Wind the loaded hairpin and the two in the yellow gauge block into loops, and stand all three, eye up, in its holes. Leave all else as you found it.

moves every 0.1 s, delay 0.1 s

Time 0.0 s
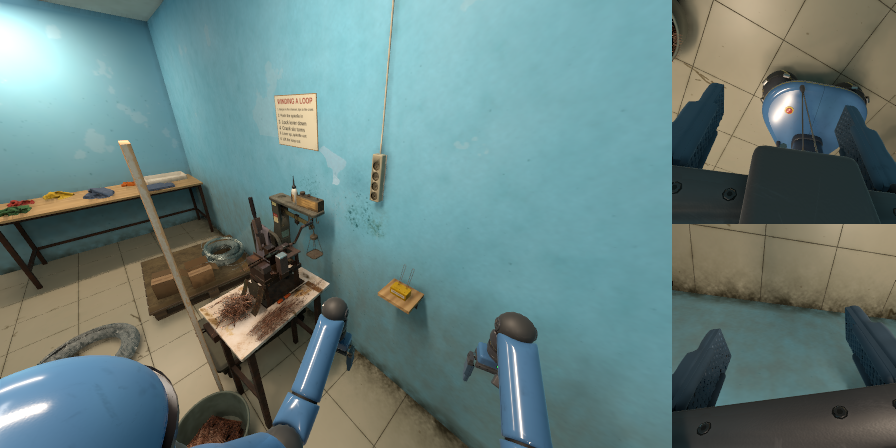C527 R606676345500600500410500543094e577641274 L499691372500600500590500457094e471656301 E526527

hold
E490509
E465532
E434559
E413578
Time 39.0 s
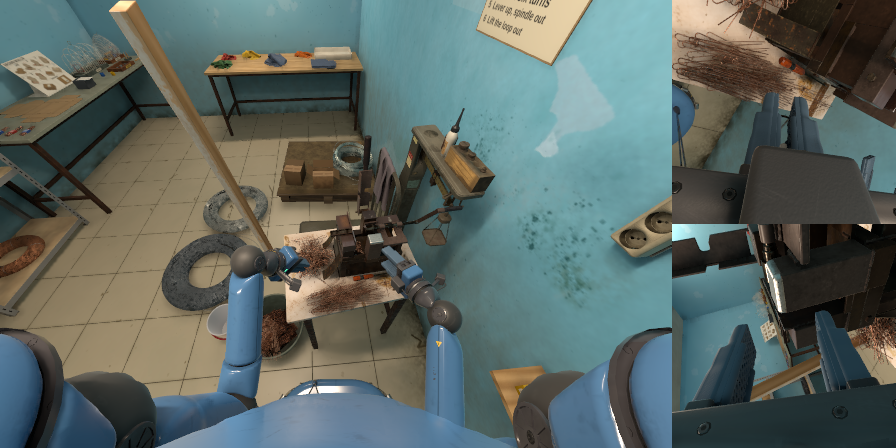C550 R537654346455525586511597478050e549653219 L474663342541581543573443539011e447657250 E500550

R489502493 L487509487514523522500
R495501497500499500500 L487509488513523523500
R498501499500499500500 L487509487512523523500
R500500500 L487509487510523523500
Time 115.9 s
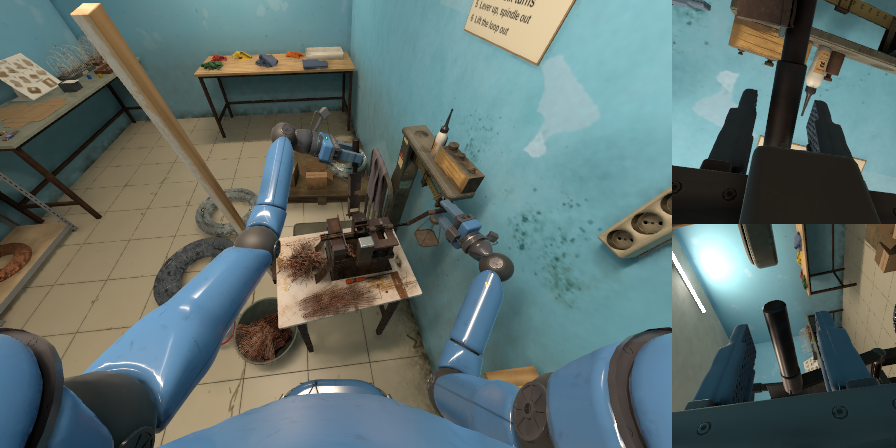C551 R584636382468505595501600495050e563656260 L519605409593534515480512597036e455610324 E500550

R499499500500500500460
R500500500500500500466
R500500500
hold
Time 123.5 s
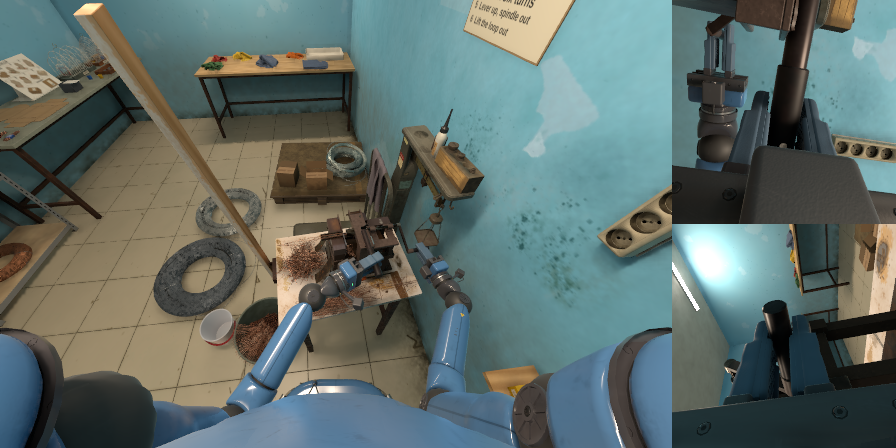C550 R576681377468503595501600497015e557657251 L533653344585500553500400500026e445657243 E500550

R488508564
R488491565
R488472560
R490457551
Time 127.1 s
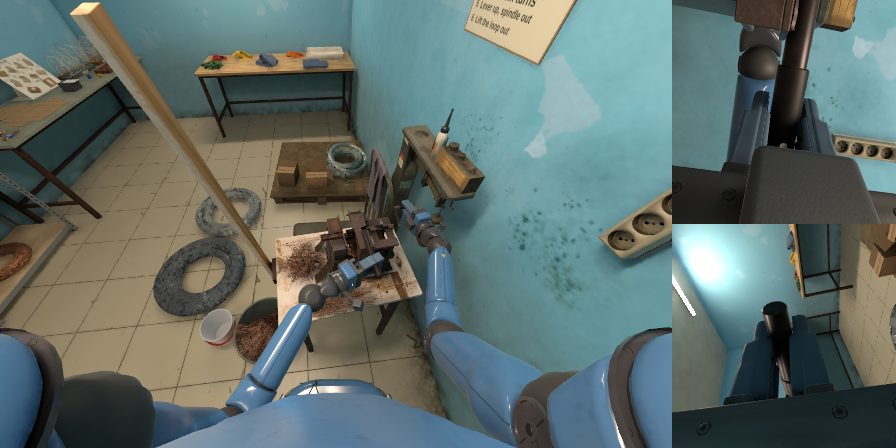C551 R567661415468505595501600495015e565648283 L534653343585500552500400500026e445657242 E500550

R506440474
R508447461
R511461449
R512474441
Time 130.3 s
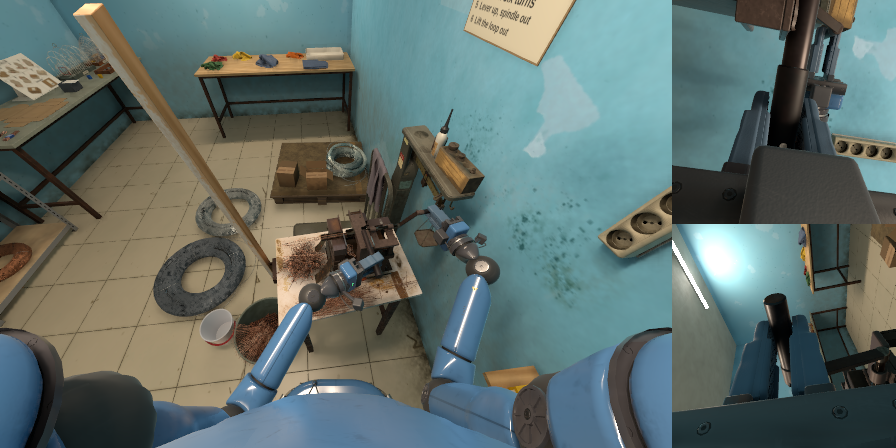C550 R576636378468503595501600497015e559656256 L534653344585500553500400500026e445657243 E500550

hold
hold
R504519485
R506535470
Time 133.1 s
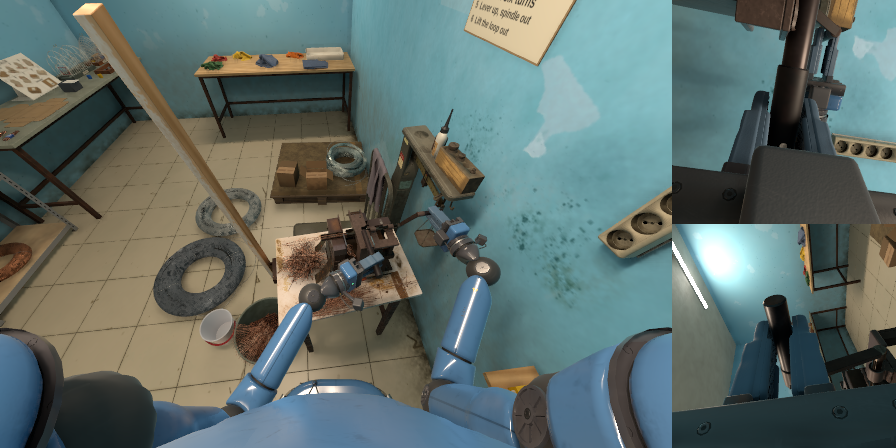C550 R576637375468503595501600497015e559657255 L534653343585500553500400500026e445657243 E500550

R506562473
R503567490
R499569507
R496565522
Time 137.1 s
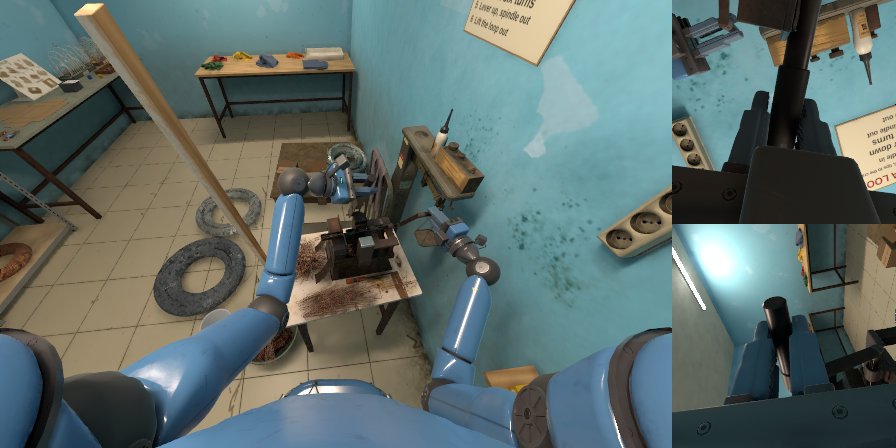C550 R575636379468504595501600496015e559657255 L526607380589532533482458589026e459640297 E500550

L491494551474500495500
L491499550476499495500
R501501502 L492503543479499496500
R504500505 L494505534483499497500
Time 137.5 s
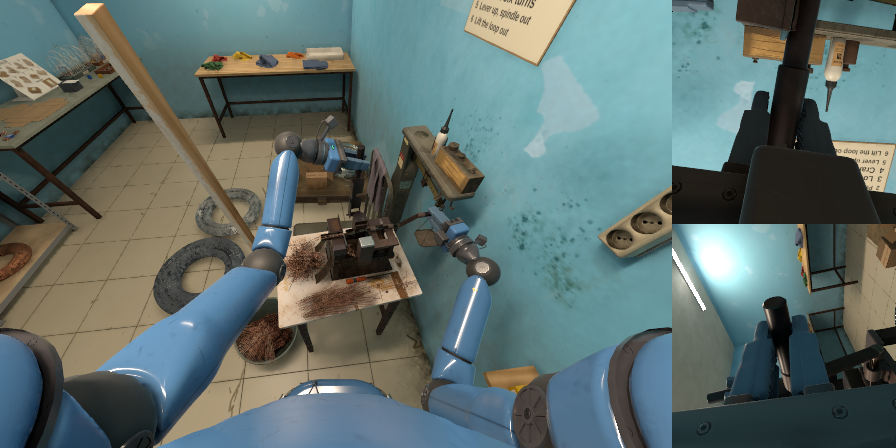C550 R576636379468505595501600495015e559657255 L522605401592534519481498598026e458621317 E500550

R509500506 L497504522489499498520
R513500506
R515501505
R516501504 L501500501
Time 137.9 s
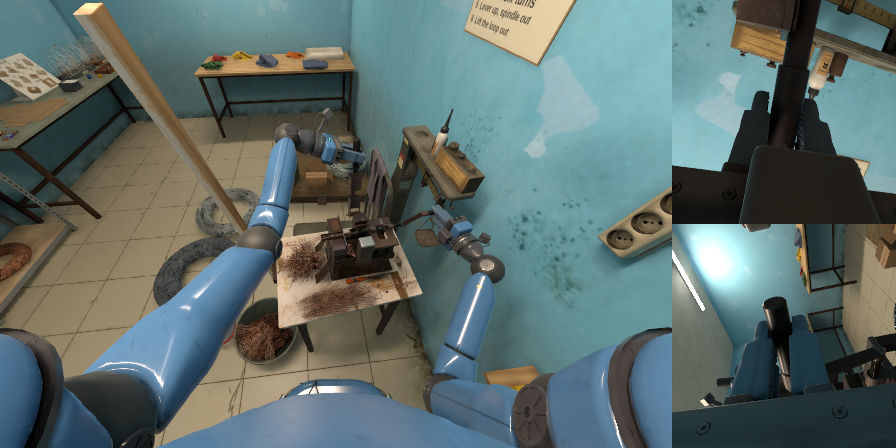C550 R579636380468505594501600495015e561656257 L520606408593534514481512597026e457610324 E500550

R514501504 L497499501
R511501504 L491497500500499500500
R508501503500501500535 L481497496500500501500
L471499490501500502500
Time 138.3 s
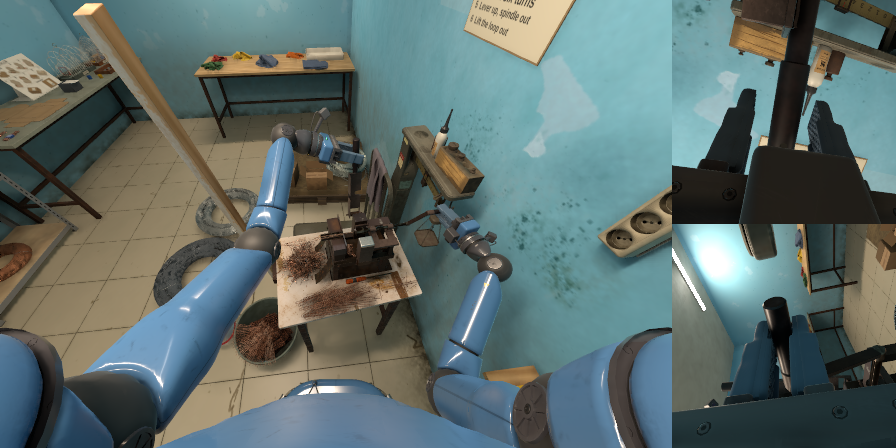C550 R584636381467505594501600495015e563656260 L517605408593534515480511597046e455611324 E500550

L467508481503500504500
L469521470504501507500
L471532463504501510486
L473538461504501511500
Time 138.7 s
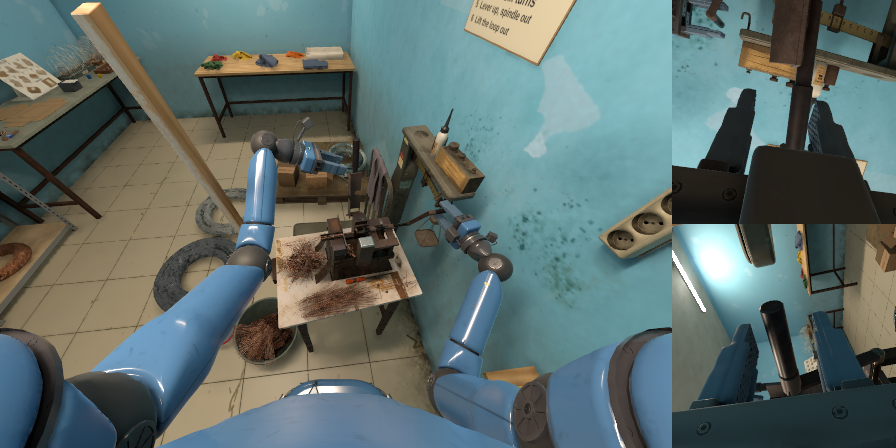C551 R584636381468505595501600495050e563656260 L503611397590541517479505598046e449620318 E500550

R501499497 L474540462503501511500
R502499495 L475543463501500512500
R503499491 L474546466500500512500
R505499485 L474548469499500512500
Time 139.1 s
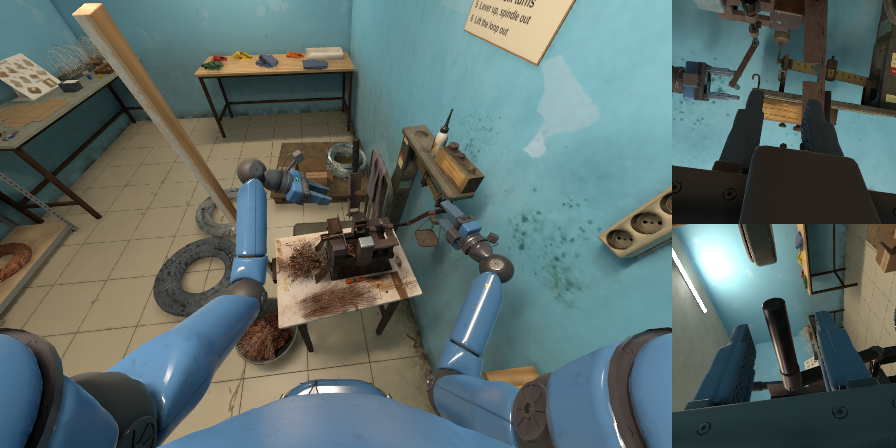C550 R585636380468505595501600495050e563656260 L492629381581555519479498598032e446636304 E500550

R506499480 L476549471497500512500
R507498476 L477547473496501511500
R507498478 L481539478497501509500
R505499485 L487527486497501506500
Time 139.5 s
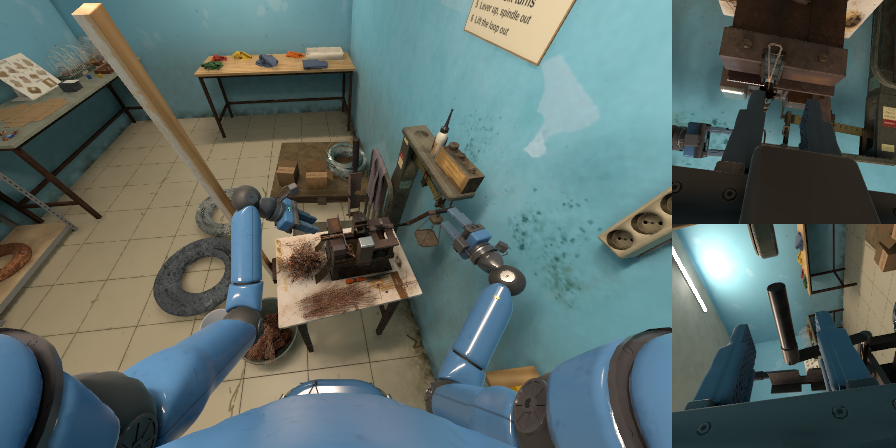C550 R588636371468505595501600495050e561656255 L481649369571569516479499598032e444645290 E500550

R503500493 L493515493498500504500
R501501498
L500501500
hold
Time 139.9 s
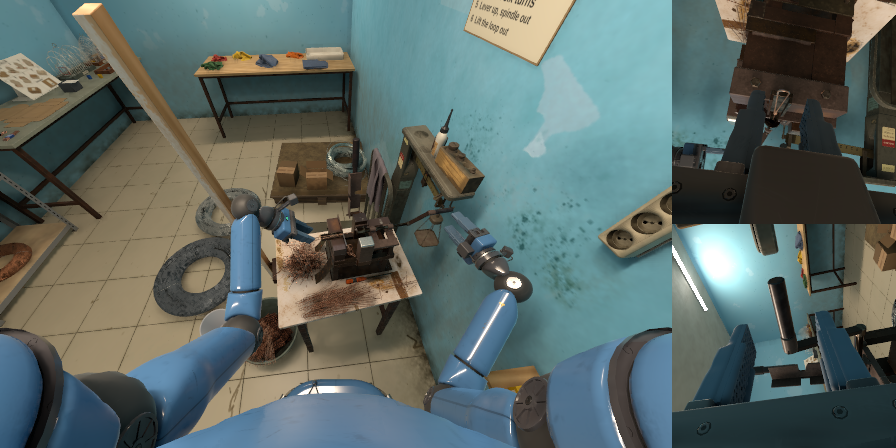C551 R589636368468505595501600495050e560657252 L479655366568572514479500598032e444647286 E500550

hold
L501501499
L502503500
L504506501499500502500
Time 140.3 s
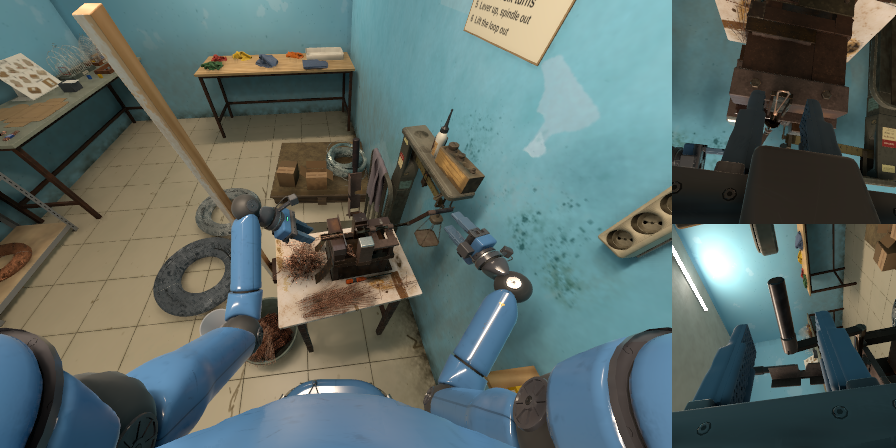C550 R589636368468505595501600495050e560657253 L479656366568572514479500598032e444647286 E500550

L506508501
L507511501499500503500
L507512501499500503474
L506509501500500503500
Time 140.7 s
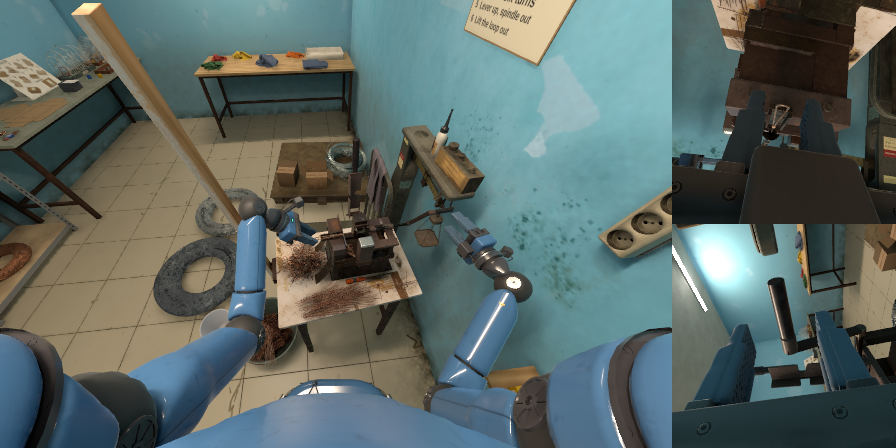C551 R589636368468505595501600495050e560657252 L482660367565575513480501598032e445647286 E500550

L504506500
L502503500
hold
hold
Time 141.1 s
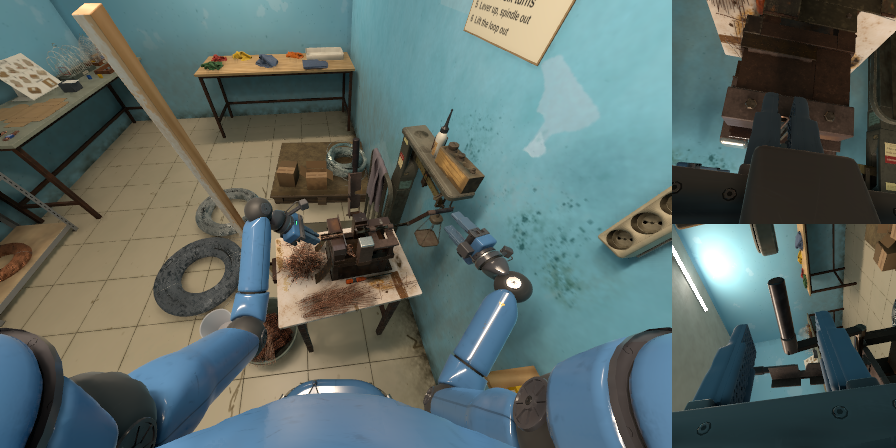C550 R589636368468505595501600495050e560657253 L483662367563576513480500598011e446648285 E500550

L500500500
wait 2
R498500499 L500495500500500499500
R494502498499500500500 L500490498500500498500
R489504497499499500500 L499484492501501496500
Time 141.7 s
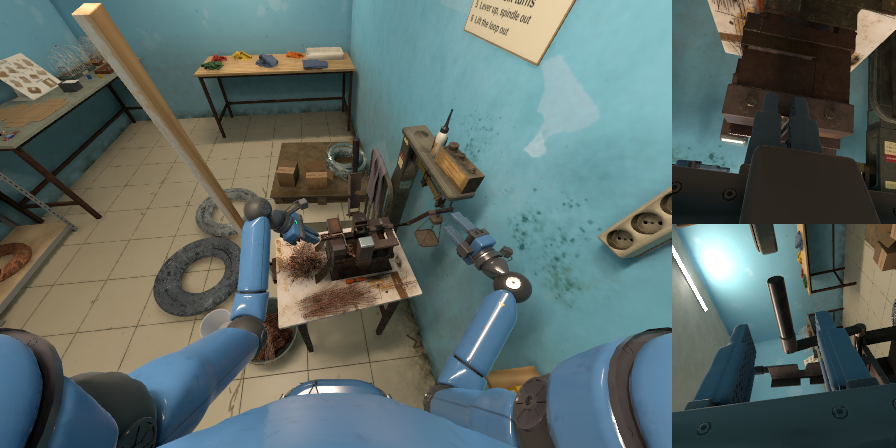C551 R588636368468505595501600495050e559657252 L483661367564576513479500598011e446648285 E500550

R484505496499499500500 L498481483501501495500
R477508495498499500500 L497483473503501496500
R471510493497498500500 L496488466506503498500
R467512491496498499500 L494494469511506501500
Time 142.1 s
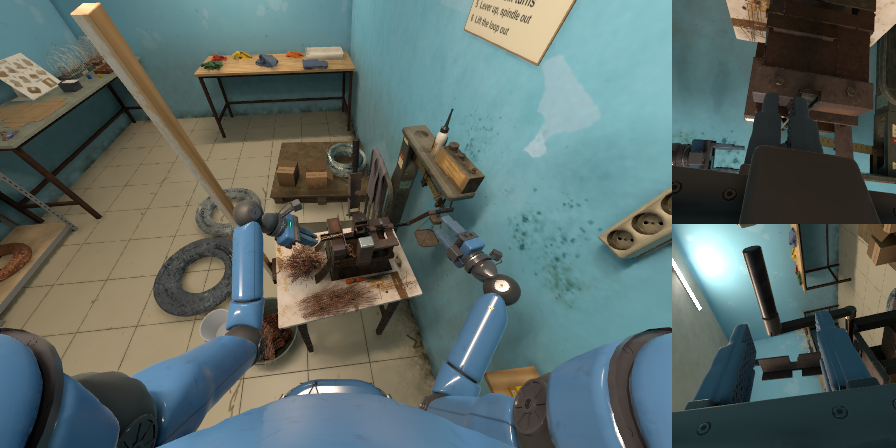C551 R580639366467508594501600492050e556657248 L482654358568571515481497598011e445650281 E500550

R465513490496497499500 L493500476516510505500
R464513489496497499500 L492505483521513510500
R464513489496497499500 L492508489524515513500
R464513487497496499500 L492509491524517515500
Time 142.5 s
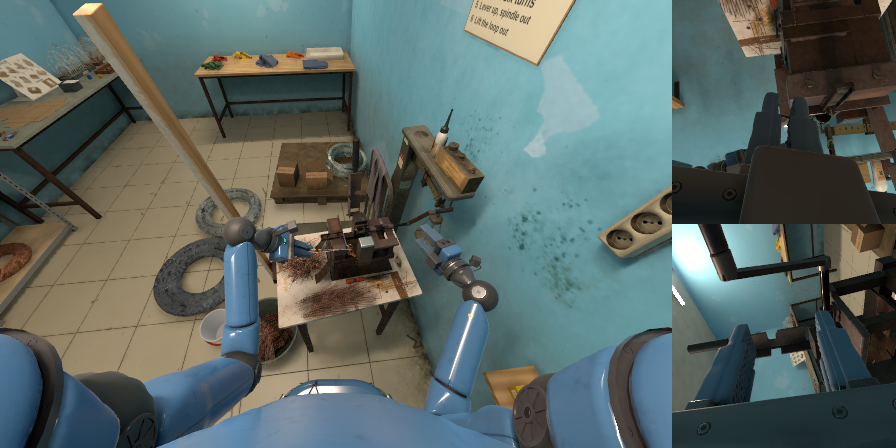C550 R564645361463514592503599486050e551657240 L479654349564573524499470595011e445654269 E500550

R465512484497496499500 L491510491524518517500
R465512482496496498500 L491510490523519518500
R465511481497496498500 L490509489521520518500
R467510480497496498500 L490509490520520519500
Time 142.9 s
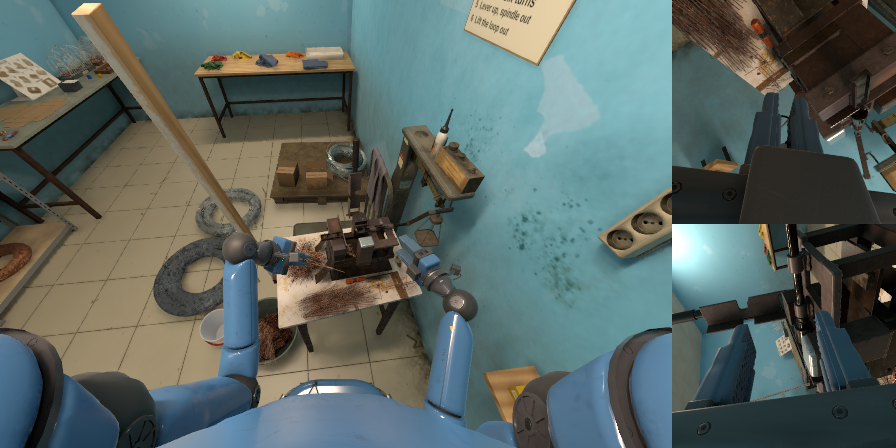C551 R549650354459520589507598481050e548655229 L475659344552578535535443575011e446656258 E500550

R468509479497495498500 L491509490519521520500
R473508482497495498500 L491509490518522520500
R478507485498496498500 L491509490516522521500
R485504490499497498500 L491509490515522522500
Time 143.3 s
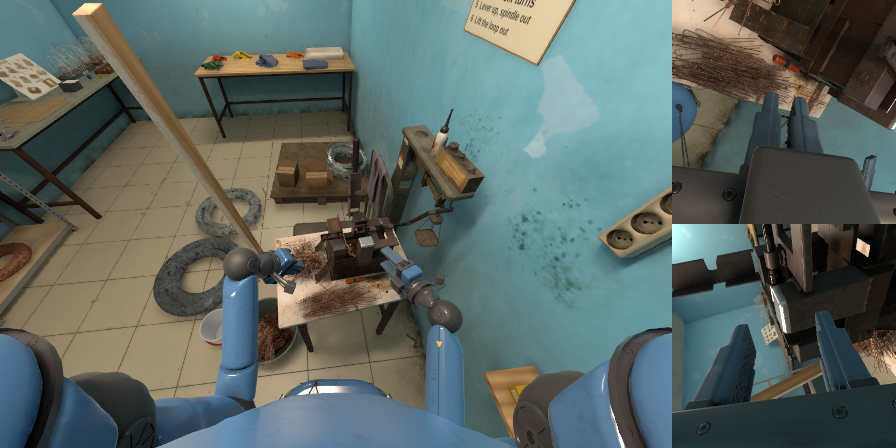C550 R536654346454525585511597478050e549653219 L471663340541581542572443540011e446657248 E500550

R491502494 L491509489514523523500
R496501497 L490509489513524523500
L490509490512525523500
L491509490510525523500
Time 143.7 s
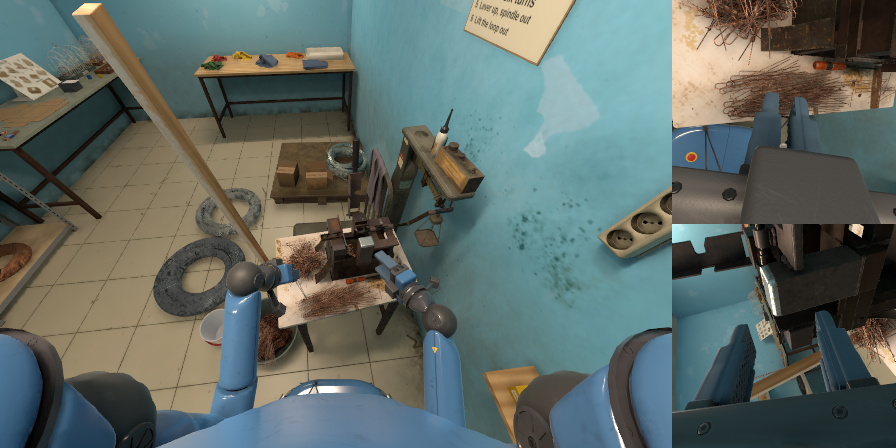C550 R532655343453526584513597477050e550652215 L467667335528584547595468500011e446657239 E500550

L492508490508523522500
L494506493506517517500
L496504496504511510500
L499502498502505505500
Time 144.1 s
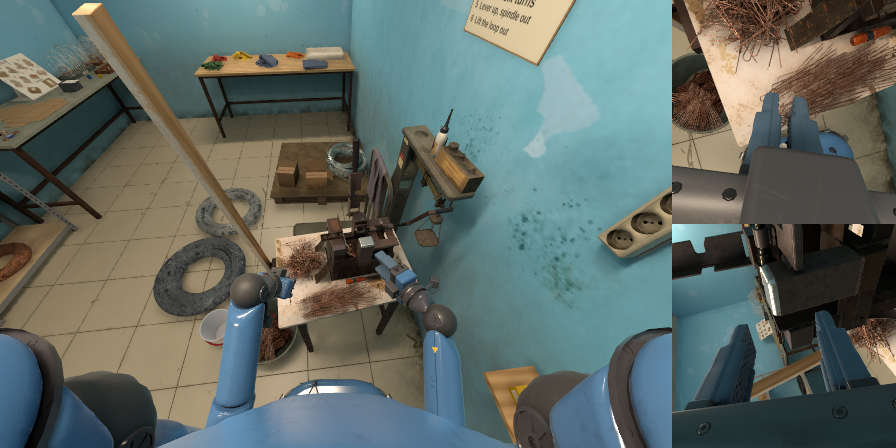C550 R532655343453526584513597477050e550652215 L463670332518585550595498469011e445656232 E500550

L500500499
hold
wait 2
B500500496
B500500490
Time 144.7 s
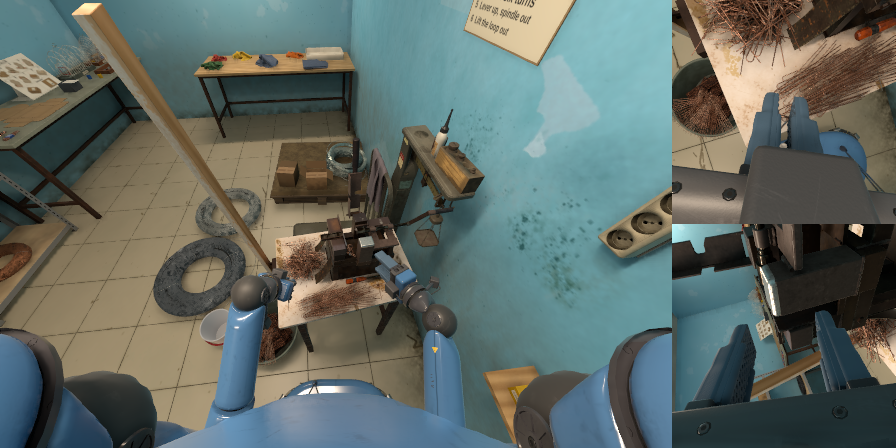C550 R532655343453526584513597477050e550652215 L463670331517585550594501467011e445656231 E500550

R500500500 B499500482
B499499474
B498499467
B498499460
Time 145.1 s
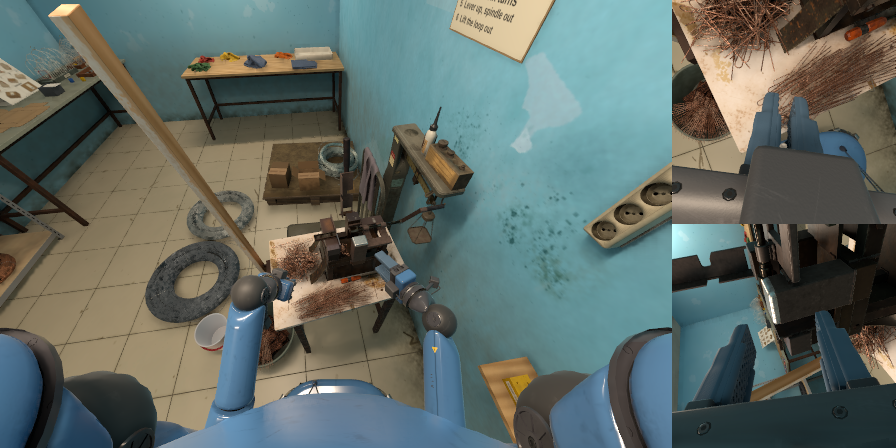C551 R532655343453526584513597477050e551652215 L463670331517585550594501467011e445656231 E500550

B498499454
B498499447
B498499442
B497499437
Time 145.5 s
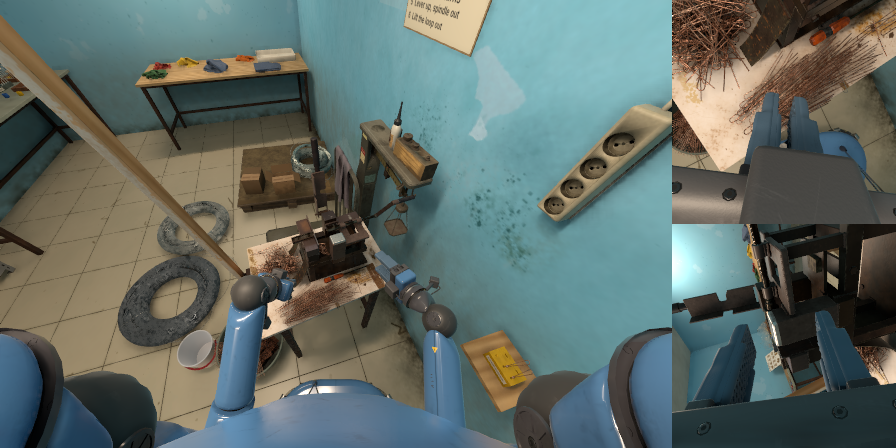C550 R532655343453526584513597477050e550652215 L463670331517585550594501467011e445656231 E500550

B497499432
B497499428
B497499425
B497499422
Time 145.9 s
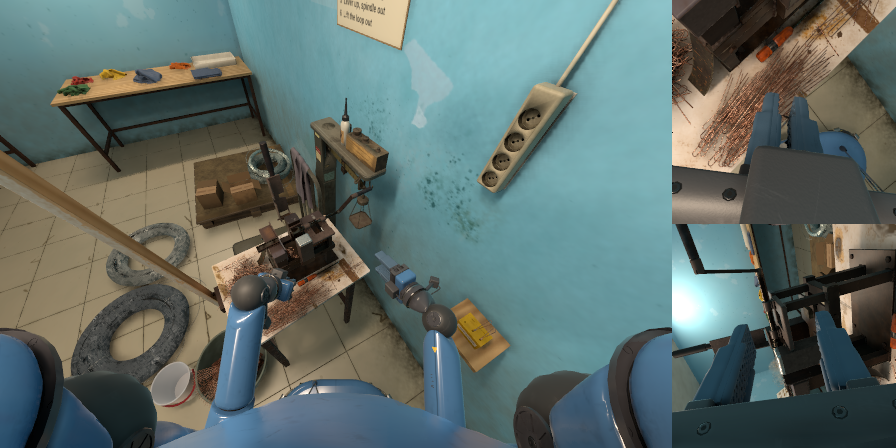C550 R532655343453526584513597477050e550652215 L463670331517585550594501467011e445656231 E500550

B496499420
B496499419
B497498418
B497498418
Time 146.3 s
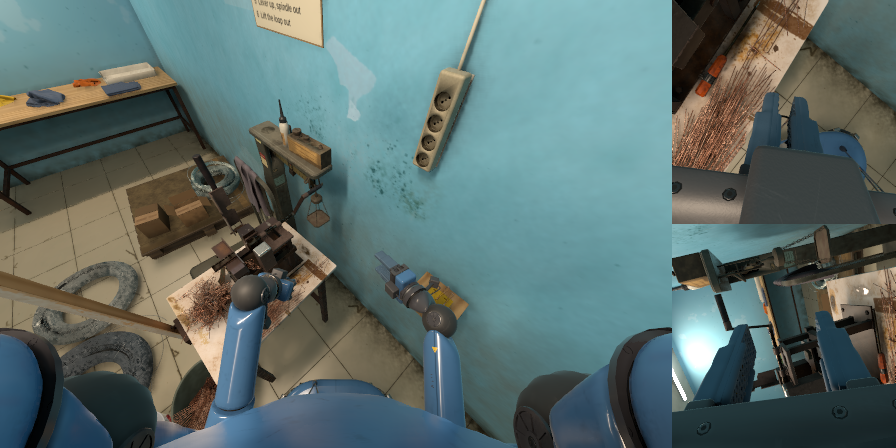C551 R532655343453526584513597477050e550652215 L463670331517585550594501467011e445656231 E500550

B496499418
B496499420
B497499422
B497499425
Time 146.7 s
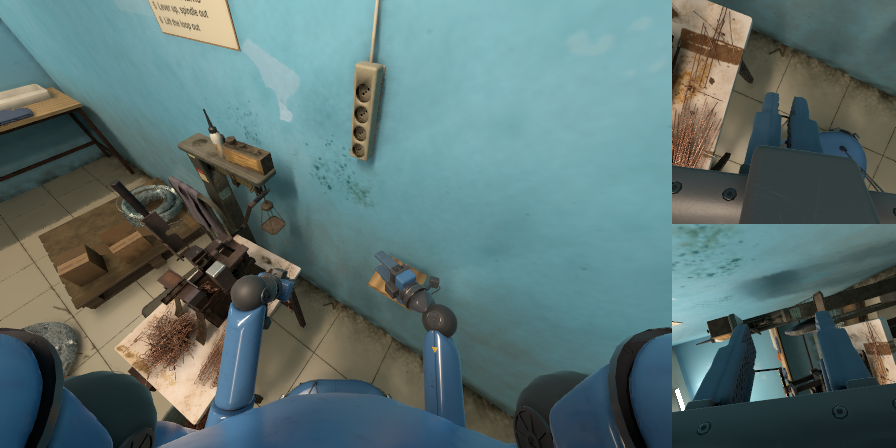C551 R532655343453526584513597477050e550652215 L463670331517585550594501467011e444656231 E500550

B497499428
B497499432
B498499437
B498499442
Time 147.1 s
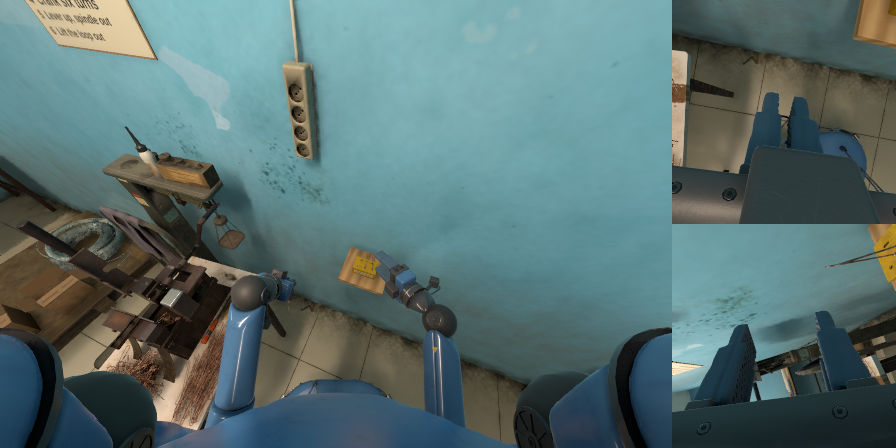C550 R532655343453526584513597477050e550652215 L463670331517585550594501467011e445656231 E500550

B498499448
B498499454
B498499461
B498499467
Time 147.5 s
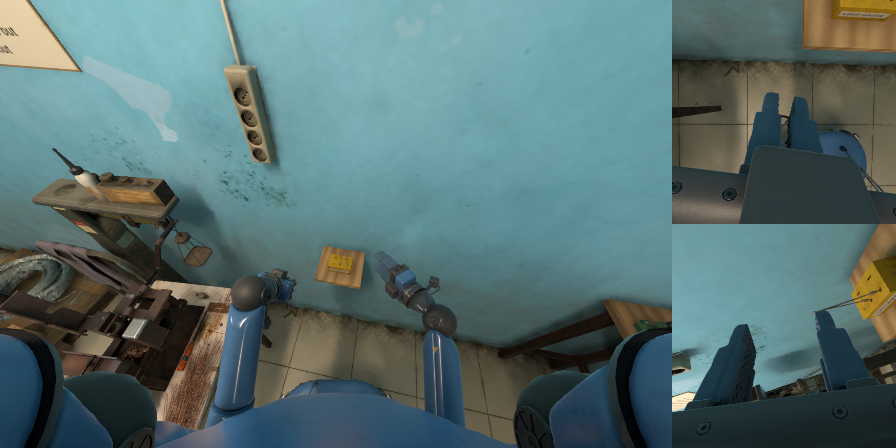C550 R532655343453526584513597477050e550652215 L463670331517585550594501467011e445656231 E500550

B499499474
B500500482
B500500490
hold
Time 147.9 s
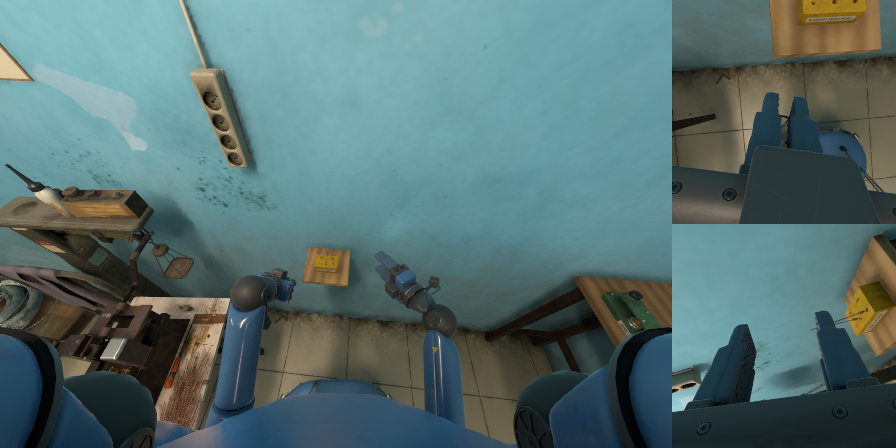C550 R532655343453526584513597478050e550652216 L463670331517585550594501467011e444656231 E500550

L499500500
hold
hold
hold
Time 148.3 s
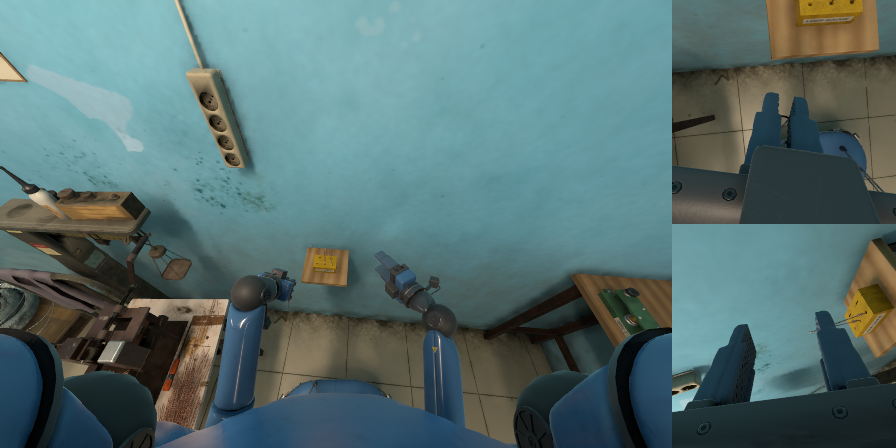C551 R532655343453526584513597477050e551652215 L463670331517585550594501467011e445656231 E500550

L504497507502501499500
L508494516505503498500
L514490529509506496500
L521485541513507494500
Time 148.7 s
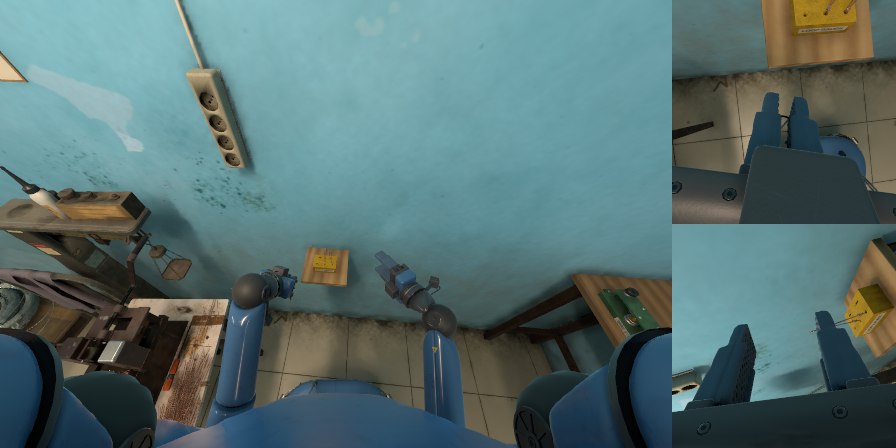C550 R532655343453526584513597477050e550652216 L465669335519583553594501465011e445656233 E500550

L526482550515508493500
L528482554515509493500
L525490547512506494500
L520500535508503496500
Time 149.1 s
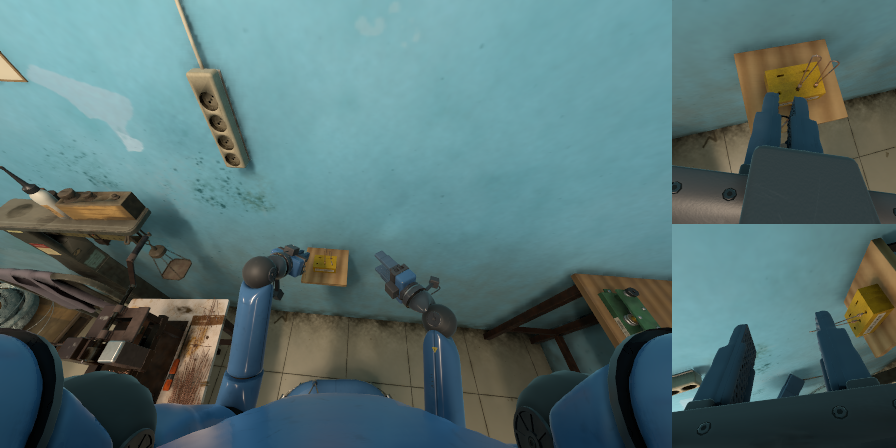C550 R532655343453526584513597477050e550652215 L475662355533568565589500454011e447657246 E500550

L513506521504502498500
L507507511
L503505504
hold
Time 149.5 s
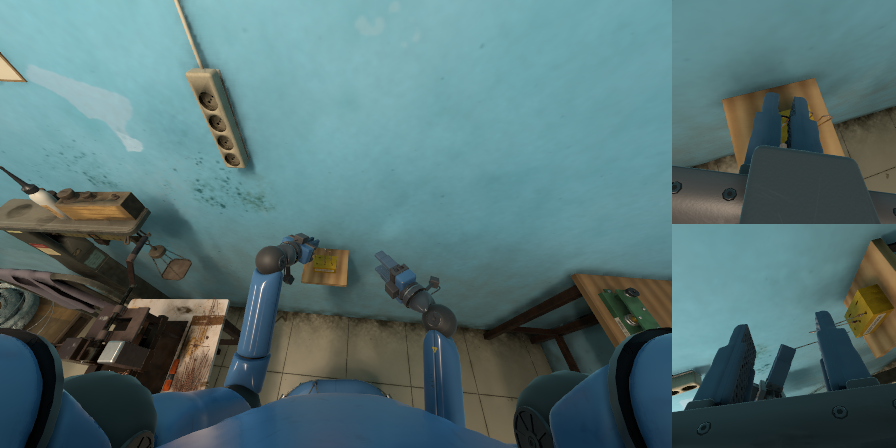C551 R532655343453526584513597477050e550652215 L481664366538562568587500451011e448657252 E500550

hold
L500503499
L500507499499500500500
L501511499
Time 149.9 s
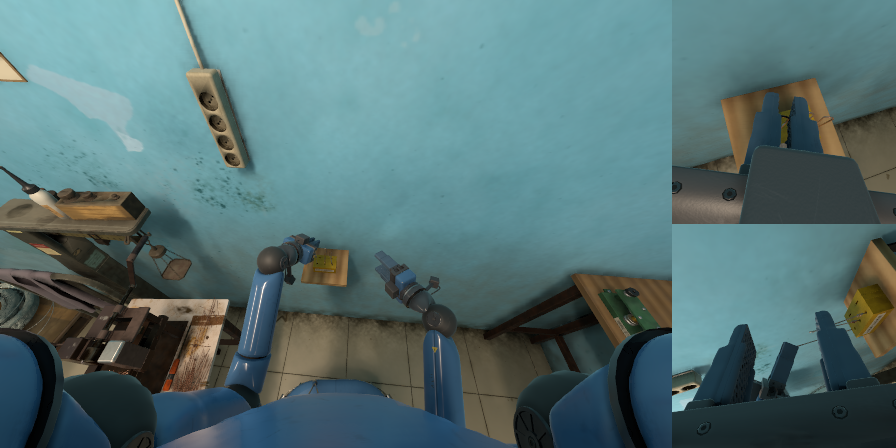C551 R532655343453526584513597477050e550652215 L482665366538562568587500451011e448657252 E500550

L500514500
L500515500
L500514499
L500511499
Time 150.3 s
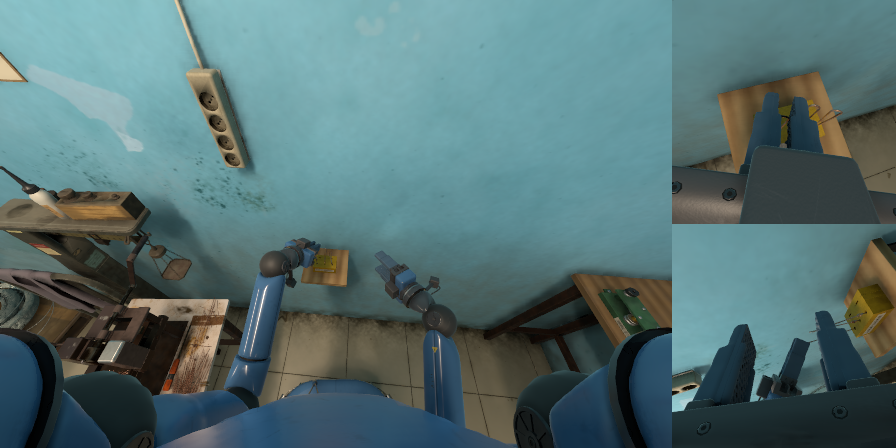C550 R532655343453526584513597477050e550652215 L482671366538563568587500451011e447657251 E500550

L500507500500501500510
L500504500
hold
hold
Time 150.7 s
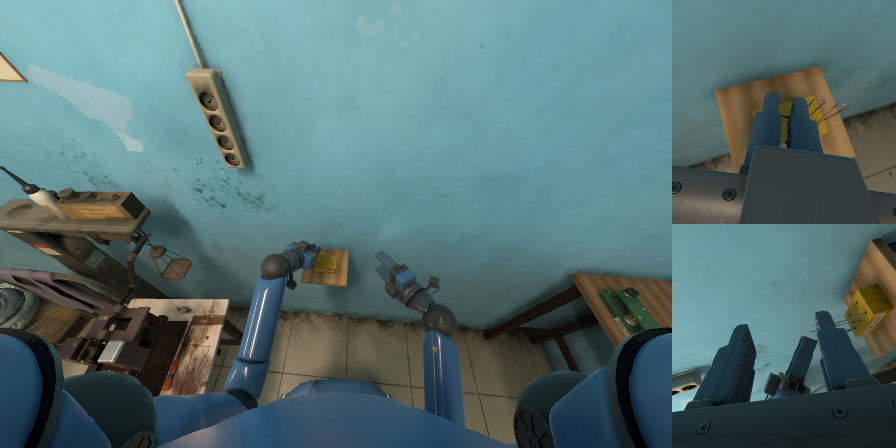C550 R532655343453526584513597477050e550652215 L482674366539563568587500450011e447657250 E500550

hold
hold
hold
hold
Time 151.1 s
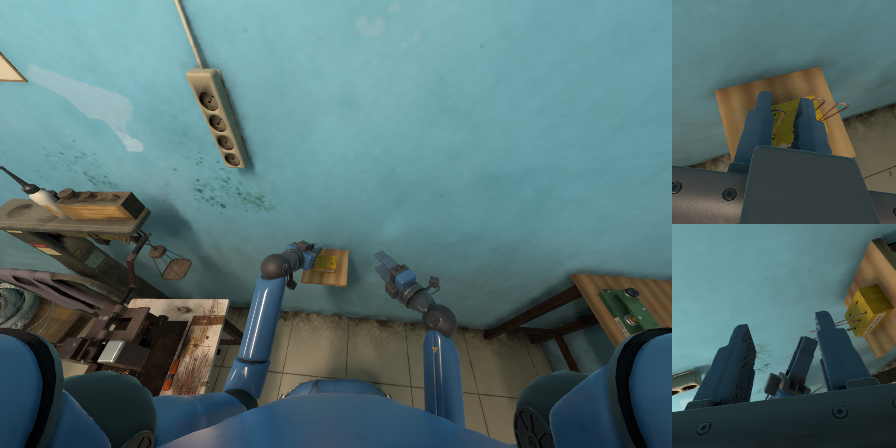C550 R532655343453526584513597477050e550652215 L482674366539563568587500450021e447657250 E500550

L499497498
L497494496500500500539
L495488492
L492483486
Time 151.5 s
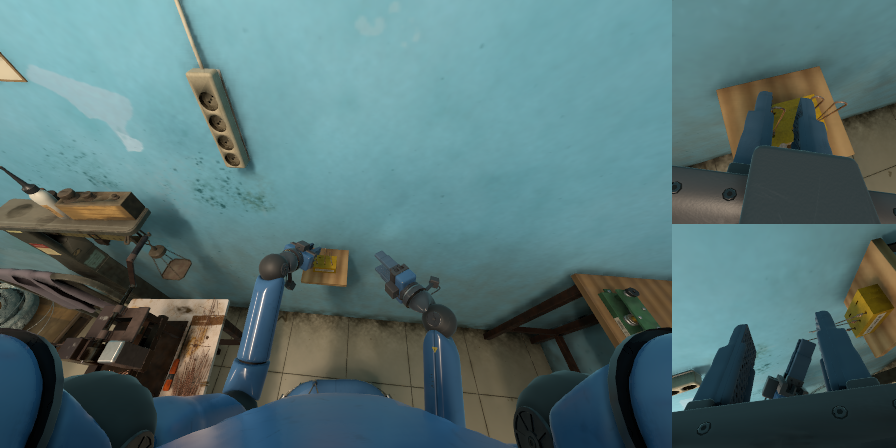C551 R532655343453526584513597477050e550652215 L481672365539563568587500450021e447657249 E500550

L489478480
L486474476
L484472473
L485474473
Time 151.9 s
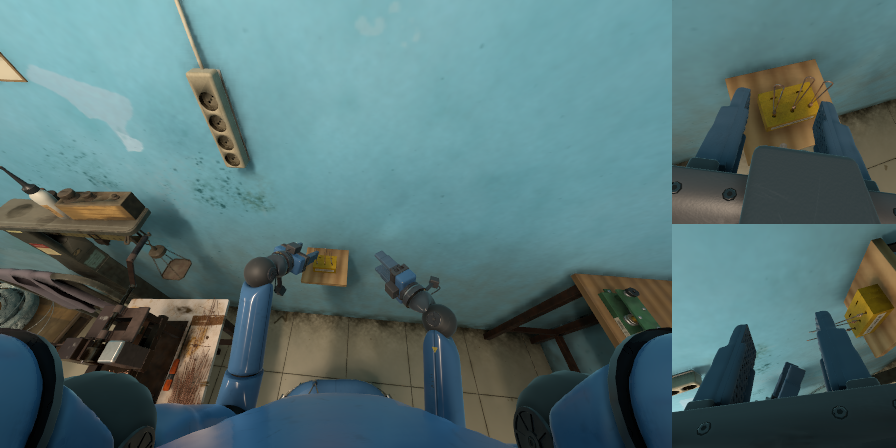C550 R532655343453526584513597477050e550652215 L476662356539563568587500450060e446657244 E500550

L488481479
L492488488
L497494495
hold
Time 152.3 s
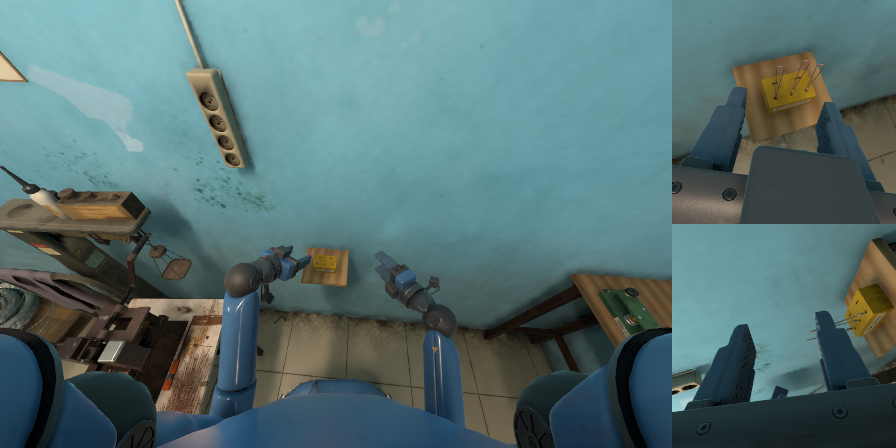C550 R532655343453526584513597478050e550652216 L471654348539563568587500450060e446657239 E500550

hold
hold
hold
hold
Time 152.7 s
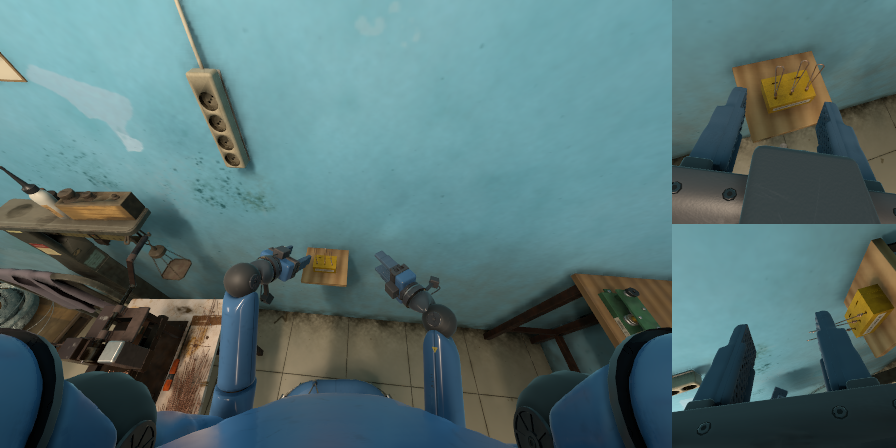C551 R532655343453526584513597477050e550652215 L471654348539563568587500450060e446657238 E500550

hold
hold
hold
hold
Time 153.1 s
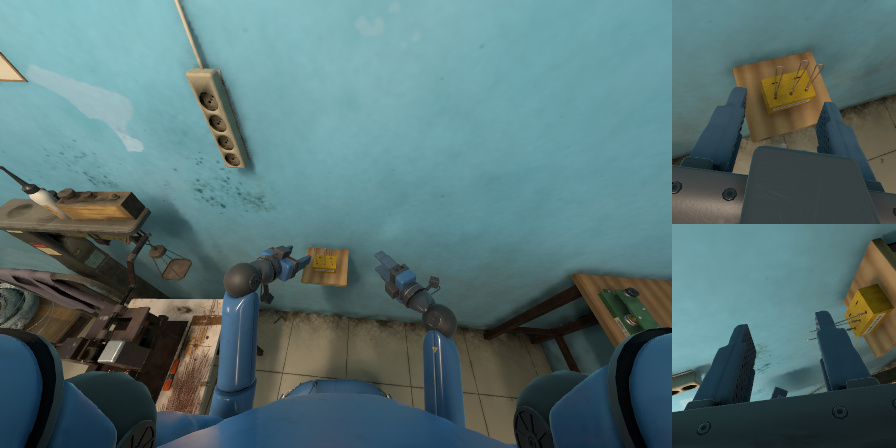C550 R532655343453526584513597477050e550652215 L471654348539563568587500450060e446657238 E500550

hold
hold
hold
hold
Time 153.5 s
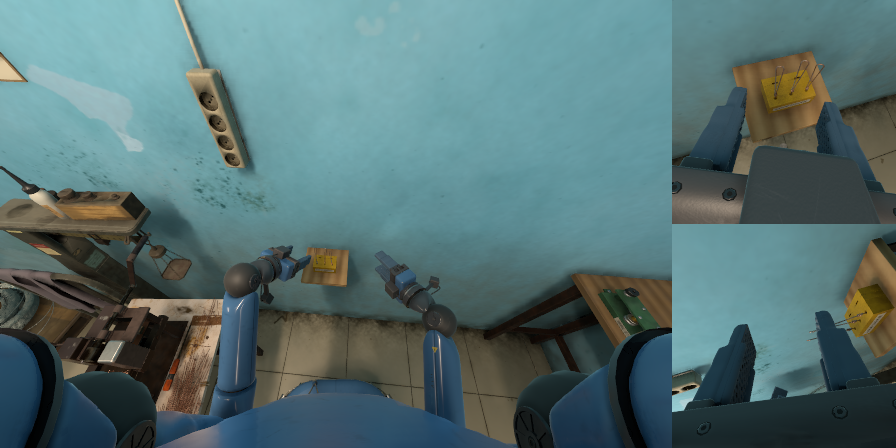C550 R532655343453526584513597477050e550652215 L471654348539563568587500450060e446657238 E500550

done
